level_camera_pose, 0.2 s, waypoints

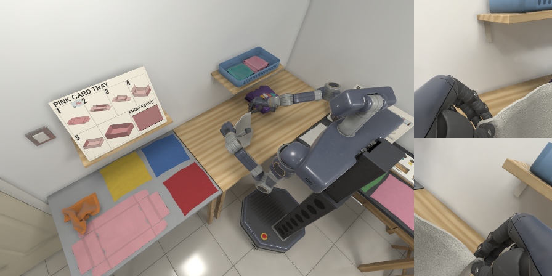R 310 996 928, -33 94 2, -78 -29 56, 0, tips 16 40 123, 20 55 127, 4 52 123, -12 48 122, -28 50 109. L 179 1002 787, 35 78 52, 53 29 -79, 0, tips 17 -41 123, 21 -56 124, 4 -55 124, -13 -53 122, -27 -54 109. Base. Camera 1225, 2 81 58, 100 -2 0
R578749482467594502422471556000t500500500i500500500m500500500r500500500l500500500 L545750447535578552553529421000t500500500i500500500m500500500r500500500l500500500 B500500500

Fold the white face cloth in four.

R575752485469595501422474556000t500514494i499488496m500498500 L542754449536578551554527420000t500489495i500508497m500501499
